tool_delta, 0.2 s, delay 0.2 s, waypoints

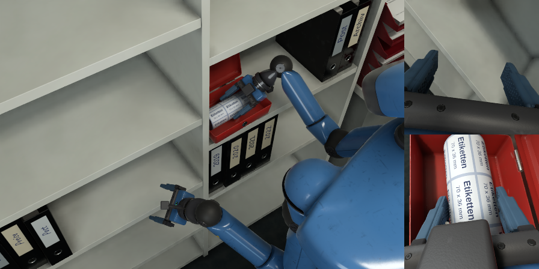R 90 1269 1090, -74 63 -24, -55 -34 76, 70. L -141 1334 748, -68 56 47, 31 -36 88, 94. Camera 2214, -1 79 61, 100 1 0

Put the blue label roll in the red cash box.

R500500500500500500514 L501500499500499500500
